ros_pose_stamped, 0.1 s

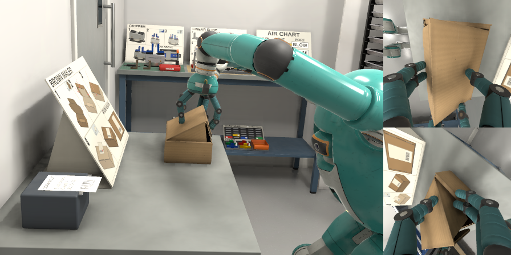R 562 -140 89, 46 36 -82, -64 -50 -58, 30, tips 0 -26 145, 12 24 146, -12 19 145. L 537 -19 104, 11 -1 -99, 99 -1 11, 74, tips 0 44 145, 12 -48 147, -12 -47 146. Base. Camera 621 1230 451, -5 -96 -28, -100 4 5
right_pose: {position: {x: 0.5624, y: -0.1404, z: 0.0892}, orientation: {x: -0.857, y: 0.417, z: -0.134, w: 0.273}}
right_gripper: {position: 0.0300}
right_thumb: {thumb_x: 0.0000, thumb_y: -0.0259, thumb_z: 0.1455}
right_index: {index_x: 0.0115, index_y: 0.0236, index_z: 0.1465}
right_middle: {middle_x: -0.0115, middle_y: 0.0189, middle_z: 0.1448}
left_pose: {position: {x: 0.5373, y: -0.0194, z: 0.1036}, orientation: {x: 0.709, y: 0.703, z: 0.037, w: 0.042}}
left_gripper: {position: 0.0743}
left_thumb: {thumb_x: 0.0000, thumb_y: 0.0442, thumb_z: 0.1453}
left_index: {index_x: 0.0115, index_y: -0.0477, index_z: 0.1466}
left_middle: {middle_x: -0.0115, middle_y: -0.0468, middle_z: 0.1461}
base: {forward: 0.0000, left: 0.0000, turn_left: 0.000}

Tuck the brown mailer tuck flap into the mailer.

right_pose: {position: {x: 0.5639, y: -0.1408, z: 0.0852}, orientation: {x: -0.857, y: 0.418, z: -0.134, w: 0.271}}
right_gripper: {position: 0.0316}
right_thumb: {thumb_x: 0.0000, thumb_y: -0.0240, thumb_z: 0.1453}
right_index: {index_x: 0.0115, index_y: 0.0238, index_z: 0.1465}
right_middle: {middle_x: -0.0115, middle_y: 0.0241, middle_z: 0.1467}
left_pose: {position: {x: 0.5419, y: -0.0195, z: 0.1026}, orientation: {x: 0.709, y: 0.702, z: 0.040, w: 0.047}}
left_gripper: {position: 0.0659}
left_thumb: {thumb_x: 0.0000, thumb_y: 0.0402, thumb_z: 0.1453}
left_index: {index_x: 0.0115, index_y: -0.0417, index_z: 0.1466}
left_middle: {middle_x: -0.0115, middle_y: -0.0398, middle_z: 0.1461}
base: {forward: 0.0001, left: -0.0002, turn_left: 0.000}
